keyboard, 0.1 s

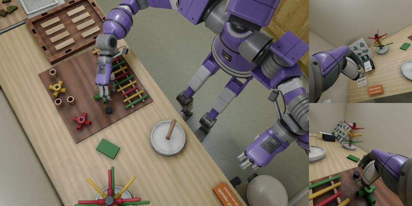R -119 1176 552, 21 89 -40, -34 -32 -89, 44, tips 15 18 124, 23 76 125, 6 76 125, -10 40 66. L 319 817 197, 0 100 0, 72 0 70, 14, tips 15 -32 124, 23 -61 125, 6 -61 125, -10 -40 66. Base. Camera 1266, 6 92 40, 100 -6 0

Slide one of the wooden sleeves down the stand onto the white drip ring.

R> a24 r1 w11 e5 l2
